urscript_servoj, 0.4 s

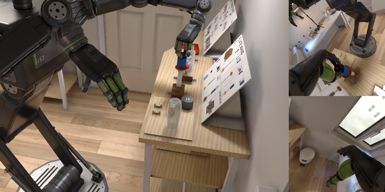R joints 104 53 -71 115 -102 97 -121, 461 -204 1203, 0 0 -100, 100 0 0, 96, tips 15 -12 123, 21 106 124, 4 106 125, -13 107 122, -28 104 102. L joints 102 56 -112 50 136 -101 -114, 474 437 1032, 0 0 -100, 31 95 0, 22, tips 14 -27 124, 24 -62 125, 6 -66 125, -10 -43 56, -22 -42 51. Torso joints 460. Base. Camera 786 -693 1623, -32 74 -59, 91 42 3
servoj([1.8228, 0.9216, -1.2307, 2.0063, -1.7760, 1.6868, -2.1093]) # right
rq_move(0) # right
set_thumb([0.015, -0.012, 0.123]) # right
set_index([0.021, 0.106, 0.124]) # right
set_middle([0.004, 0.106, 0.125]) # right
set_ring([-0.013, 0.107, 0.122]) # right
set_little([-0.028, 0.104, 0.102]) # right
servoj([1.7768, 0.9751, -1.9558, 0.8675, 2.3818, -1.7638, -1.9946]) # left
rq_move(197) # left
set_thumb([0.014, -0.027, 0.124]) # left
set_index([0.024, -0.062, 0.125]) # left
set_middle([0.006, -0.066, 0.125]) # left
set_ring([-0.010, -0.043, 0.056]) # left
set_little([-0.022, -0.042, 0.051]) # left
set_torso([0.460])
set_base([0.000, 0.000, 0.0000])

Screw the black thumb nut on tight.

servoj([1.8231, 0.9214, -1.2304, 2.0073, -1.7757, 1.6875, -2.1082]) # right
servoj([1.7928, 1.0277, -1.9460, 0.9376, 2.3834, -1.6897, -1.8751]) # left
rq_move(152) # left
set_thumb([0.014, -0.018, 0.125]) # left
set_index([0.024, -0.074, 0.125]) # left
set_middle([0.006, -0.076, 0.125]) # left
set_ring([-0.010, -0.041, 0.059]) # left
set_little([-0.021, -0.040, 0.053]) # left
set_base([0.000, 0.000, 0.0002])
